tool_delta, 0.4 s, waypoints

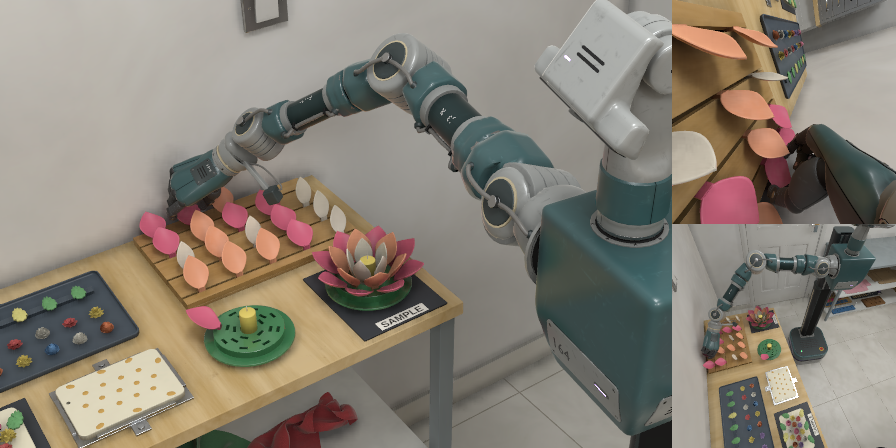R -313 991 1492, -33 81 49, -84 -2 -54, 26, tips 15 18 124, 15 75 125, 7 44 71, -9 40 63, -21 39 57. Base. Camera 1035, -3 57 82, 100 5 0

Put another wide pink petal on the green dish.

R497500493500496500485t500508499i501493499m500500496r500500496l500501497 B500500500
